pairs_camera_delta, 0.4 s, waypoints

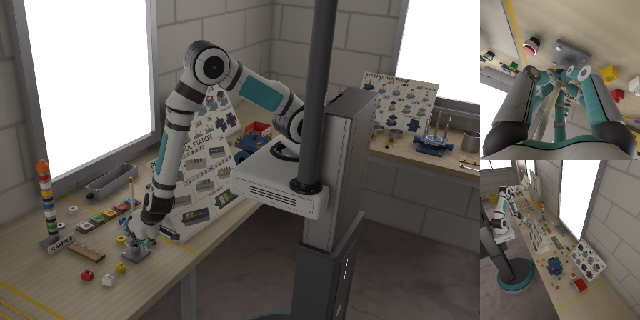R -330 251 1498, -41 54 73, -87 1 -50, 26, tips 0 -19 146, 17 -8 145, 10 18 146, -14 18 146, -20 -5 146. Base. Camera 1744, 4 -90 -43

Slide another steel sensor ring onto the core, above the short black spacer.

position x=+0 y=+0 z=-1 rotation rx=+0.0 ry=+0.1 rz=+0.0 grip=+12 thumb thumb_x=+0 thumb_y=-8 thumb_z=+0 index index_x=+9 index_y=-2 index_z=+1 middle middle_x=+5 middle_y=+5 middle_z=+0 ring ring_x=-4 ring_y=+6 ring_z=+0 little little_x=-7 little_y=-3 little_z=+0 | base forward=+0 left=+0 turn_left=+0.0
